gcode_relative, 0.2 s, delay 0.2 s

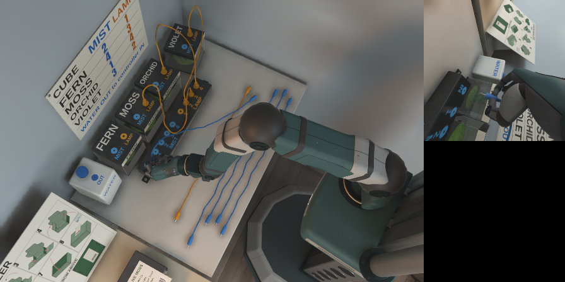R 634 223 127, 79 -25 -56, 35 94 7, 1, tips 18 34 107, 20 55 108, 7 45 63. Base. Camera 253 469 1361, 19 -31 -93, -83 -56 2

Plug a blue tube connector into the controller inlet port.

G91 G1 X8.8 Y3.2 Z-6.9 A-0.4 B-0.3 C0.2 S0.0
M100 (thumb) 0.0 1.5 -0.9
M100 (index) 0.3 -1.0 -1.0
